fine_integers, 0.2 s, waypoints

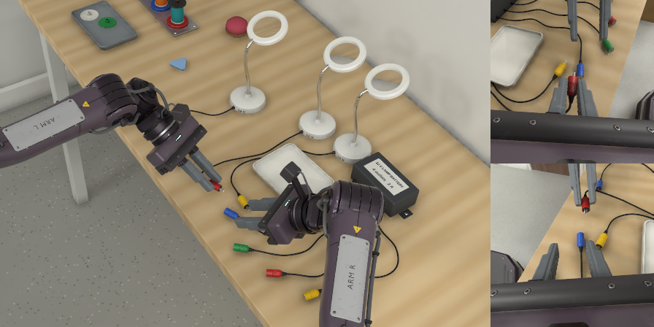R 620 -207 54, 15 81 -57, 98 -18 1, 38. L 665 -113 56, -11 -77 -63, -96 23 -13, 13. Camera -186 -461 1106, 64 21 -74, 36 -93 4
61999,-20651,5383,-18101,-15079,-9561,3755,66500,-11305,5580,14206,-19232,8230,1277

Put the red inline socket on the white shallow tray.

58799,-24846,5280,-17676,-15571,-9153,3755,67057,-11499,5935,13404,-20006,9899,0
